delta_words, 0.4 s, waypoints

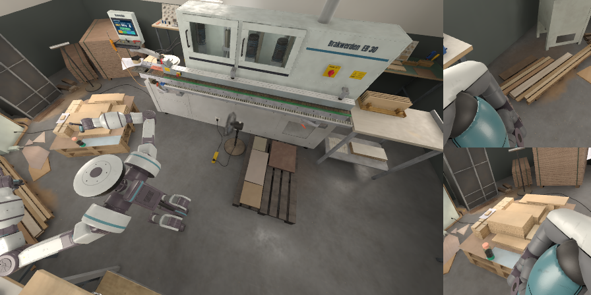R -1241 1058 842, -62 74 -26, -36 3 93, 0, tips 29 54 100, 26 59 154, 9 55 93. L -1422 1058 350, -13 87 47, 85 -15 51, 0, tips 30 -55 100, 26 -60 154, 9 -55 93. Base. Camera 2154, 1 84 54, 100 -1 0

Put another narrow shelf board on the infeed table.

R right 1 up 1 ccw 1t500500500i500500500 L right 0 tipleft 1t500500500i500501499 B511500500
